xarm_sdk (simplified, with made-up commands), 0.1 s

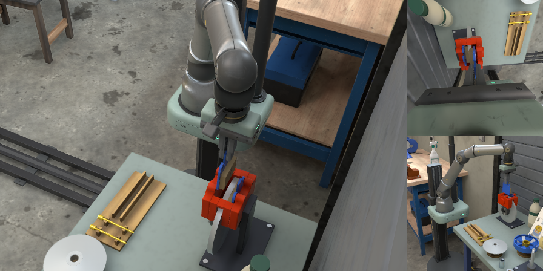R 529 264 331, 0 0 -100, 0 -100 0, 4. Camera 1188 472 1096, -64 -26 -72, -41 91 4
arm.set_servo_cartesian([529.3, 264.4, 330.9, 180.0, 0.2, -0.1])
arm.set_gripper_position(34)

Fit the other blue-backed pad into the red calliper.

arm.set_servo_cartesian([529.2, 262.8, 318.3, 180.0, 0.2, -0.1])
arm.set_gripper_position(0)
